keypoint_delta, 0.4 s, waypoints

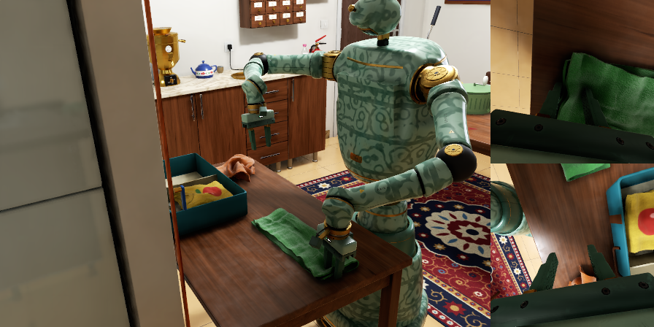R 32 539 1467, 8 99 -14, -89 0 -46, 50. L 205 725 966, -4 100 8, -46 -9 89, 34. Base. Camera 1520, -2 38 92, 100 5 0

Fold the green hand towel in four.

R499500499 L495505512508502484495499510 B500500500
